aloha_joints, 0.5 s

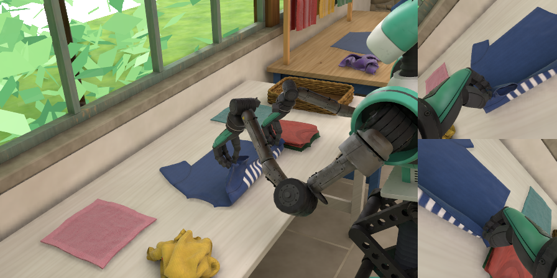R joints 42 21 -33 102 25 -100 35, 518 -121 51, -27 -1 -96, 96 0 -27, 0, tips 16 45 122, 20 57 126, 4 54 124, -12 49 122, -28 51 110. L joints 48 27 -28 103 34 -104 32, 533 169 114, -25 -1 -97, -97 0 25, 0, tips 17 -47 121, 21 -60 126, 4 -55 124, -12 -52 122, -28 -54 109. Torso joints 236. Base. Camera -169 1319 880, 51 -74 -45, -84 -54 -7
[0.834, 0.479, -0.488, 1.795, 0.588, -1.813, 0.560, 0.00, 0.017, -0.047, 0.121, 0.021, -0.060, 0.126, 0.004, -0.055, 0.124, -0.012, -0.052, 0.122, -0.028, -0.054, 0.109, 0.728, 0.375, -0.569, 1.774, 0.436, -1.748, 0.604, 0.00, 0.016, 0.045, 0.122, 0.020, 0.057, 0.126, 0.004, 0.054, 0.124, -0.012, 0.049, 0.122, -0.028, 0.051, 0.110, 0.236, 0.000, 0.000, 0.000]

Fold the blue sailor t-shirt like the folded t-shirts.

[0.916, 0.423, -0.518, 1.602, 0.592, -1.789, 0.503, 0.00, 0.019, -0.065, 0.112, 0.020, -0.042, 0.119, 0.004, -0.051, 0.122, -0.012, -0.053, 0.122, -0.028, -0.055, 0.109, 0.806, 0.324, -0.568, 1.623, 0.483, -1.787, 0.560, 0.00, 0.018, 0.067, 0.111, 0.020, 0.037, 0.118, 0.004, 0.048, 0.122, -0.012, 0.050, 0.122, -0.028, 0.051, 0.110, 0.236, 0.000, 0.000, 0.000]
